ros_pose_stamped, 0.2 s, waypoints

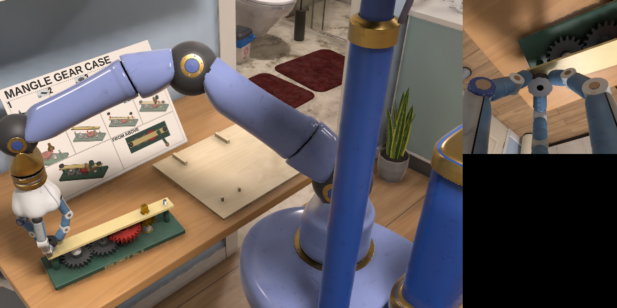R 438 430 91, -1 -1 -100, -85 -52 1, 24, tips 0 -19 146, 17 10 146, -18 11 146. Base. Camera -393 658 843, 62 -53 -58, -66 -75 -1
pose: {position: {x: 0.4379, y: 0.4301, z: 0.0914}, orientation: {x: 0.872, y: -0.489, z: -0.002, w: 0.005}}
gripper: {position: 0.0237}
thumb: {thumb_x: 0.0000, thumb_y: -0.0189, thumb_z: 0.1461}
index: {index_x: 0.0169, index_y: 0.0101, index_z: 0.1463}
middle: {middle_x: -0.0181, middle_y: 0.0106, middle_z: 0.1460}
base: {forward: 0.0000, left: 0.0000, turn_left: 0.000}

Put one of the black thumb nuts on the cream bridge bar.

pose: {position: {x: 0.4380, y: 0.4303, z: 0.0861}, orientation: {x: 0.872, y: -0.489, z: -0.002, w: 0.004}}
gripper: {position: 0.0086}
thumb: {thumb_x: 0.0000, thumb_y: -0.0092, thumb_z: 0.1419}
index: {index_x: 0.0043, index_y: 0.0029, index_z: 0.1401}
middle: {middle_x: -0.0050, middle_y: 0.0028, middle_z: 0.1395}
base: {forward: 0.0001, left: 0.0001, turn_left: 0.000}
